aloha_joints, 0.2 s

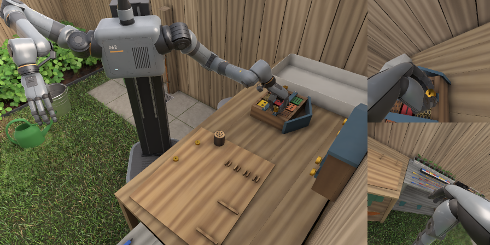R joints 51 126 -34 143 108 -46 28, 451 -260 353, 0 1 -100, 94 34 1, 96, tips 17 -13 122, 29 106 123, 6 107 125, -18 107 121. L joints -32 31 40 119 18 -82 51, 250 667 113, 1 -1 -100, -25 -97 1, 17, tips 18 -28 123, 25 -61 125, 6 -62 124, -14 -43 56. Torso joints 662. Base. Camera 1196 233 946, -73 -1 -68, 3 100 -5
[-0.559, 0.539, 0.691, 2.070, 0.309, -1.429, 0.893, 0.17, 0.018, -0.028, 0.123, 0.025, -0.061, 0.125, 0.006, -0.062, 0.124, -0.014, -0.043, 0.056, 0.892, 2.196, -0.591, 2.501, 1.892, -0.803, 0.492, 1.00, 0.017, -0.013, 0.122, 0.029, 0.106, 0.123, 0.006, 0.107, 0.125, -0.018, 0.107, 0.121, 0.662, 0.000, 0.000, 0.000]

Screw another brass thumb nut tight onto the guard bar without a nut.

[-0.559, 0.533, 0.683, 2.062, 0.301, -1.418, 0.895, 0.02, 0.020, -0.042, 0.119, 0.024, -0.055, 0.122, 0.006, -0.055, 0.121, -0.013, -0.043, 0.056, 0.893, 2.197, -0.591, 2.501, 1.893, -0.803, 0.492, 1.00, 0.017, -0.013, 0.122, 0.029, 0.106, 0.124, 0.006, 0.107, 0.125, -0.018, 0.107, 0.121, 0.662, 0.000, 0.000, 0.000]
